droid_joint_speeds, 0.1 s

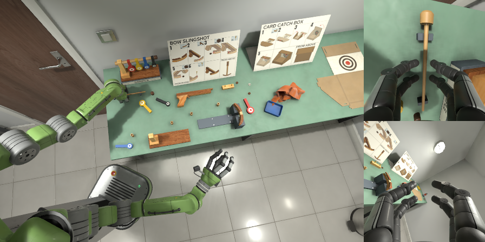R joints 58 -10 30 80 104 -52 -42, 520 -565 1159, 97 -22 11, -20 -42 88, 30, tips 18 -23 147, 18 23 146, -18 23 146, -18 -23 147. L joints -13 43 -8 47 12 -85 -104, 664 119 872, 22 16 -96, 78 56 27, 22, tips 19 19 147, 18 -19 147, -18 -19 147, -18 19 147. Torso joints 845. Base. Camera 344 -430 2052, 26 12 -96, 42 -91 0

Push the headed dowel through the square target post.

[0.00, 0.00, 0.00, 0.00, 0.00, 0.00, 0.00, 0.76, 0.000, 0.000, 0.000, 0.000, 0.000, 0.000, 0.000, 0.000, 0.000, 0.000, 0.000, 0.000, 0.00, 0.00, 0.00, 0.00, 0.00, 0.00, 0.00, 0.89, 0.000, -0.020, 0.000, 0.000, 0.020, 0.000, 0.000, 0.030, 0.000, 0.000, -0.020, 0.000, 0.000, 0.000, 0.000, 0.00]
